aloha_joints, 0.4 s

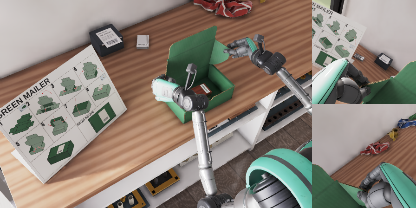R joints 20 11 -17 112 -12 -63 97, 611 -146 1035, 71 50 -50, 59 -81 1, 0, tips 16 37 123, 19 49 123, 6 49 125, -13 50 122, -28 49 109. L joints 21 10 -16 112 -11 -64 95, 612 146 1035, 70 -50 -51, -59 -81 -1, 0, tips 15 -38 124, 21 -49 125, 5 -51 124, -13 -52 121, -28 -49 110. Torso joints 306. Base. Camera -79 602 1924, 53 -32 -78, -53 -85 -1
[0.359, 0.171, -0.272, 1.948, -0.200, -1.112, 1.653, 0.00, 0.015, -0.038, 0.124, 0.021, -0.049, 0.125, 0.005, -0.051, 0.124, -0.013, -0.052, 0.121, -0.028, -0.049, 0.110, 0.356, 0.199, -0.291, 1.951, -0.203, -1.100, 1.696, 0.00, 0.016, 0.037, 0.123, 0.019, 0.049, 0.123, 0.006, 0.049, 0.125, -0.013, 0.050, 0.122, -0.028, 0.049, 0.109, 0.306, 0.000, 0.000, 0.000]

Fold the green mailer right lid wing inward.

[0.390, 0.139, -0.512, 1.949, -0.540, -1.378, 1.976, 0.01, 0.020, -0.075, 0.104, 0.018, -0.024, 0.112, 0.005, -0.043, 0.120, -0.011, -0.048, 0.119, -0.028, -0.049, 0.110, 0.397, 0.162, -0.525, 1.948, -0.527, -1.379, 2.009, 0.00, 0.020, 0.072, 0.105, 0.020, 0.032, 0.115, 0.005, 0.036, 0.117, -0.012, 0.044, 0.119, -0.028, 0.049, 0.109, 0.305, 0.000, 0.000, 0.000]
